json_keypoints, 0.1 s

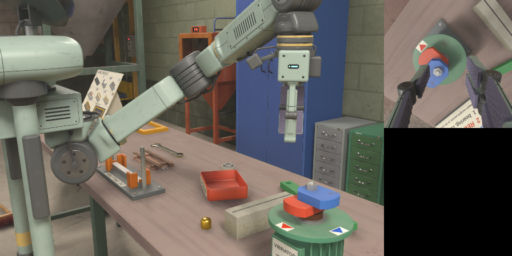R 511 -449 292, -1 1 -100, 73 68 0, 50. Base. Camera -36 -959 469, 52 82 -23, 84 -54 -2
{"arm": {"points": [512.2, -449.8, 411.7, 485.3, -472.6, 291.7, 536.9, -424.9, 291.7]}, "base": [0.0, 0.0, 0.000]}

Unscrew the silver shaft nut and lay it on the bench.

{"arm": {"points": [517.2, -481.1, 382.0, 488.1, -501.3, 262.0, 546.0, -461.5, 261.9]}, "base": [-0.2, -0.1, 0.000]}
